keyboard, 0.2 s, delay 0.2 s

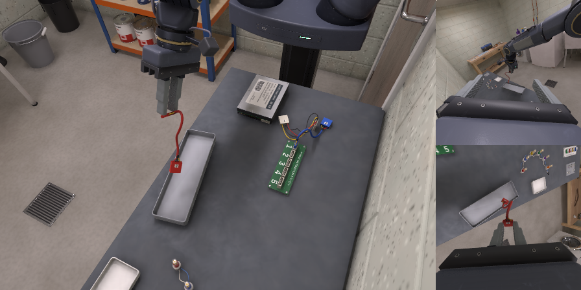R -129 447 423, -23 88 -41, -58 -46 -67, 20. L 223 240 627, -88 17 -43, -33 43 84, 110. Camera 1469, -5 81 58, 100 6 0

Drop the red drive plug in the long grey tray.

R> r1 x19
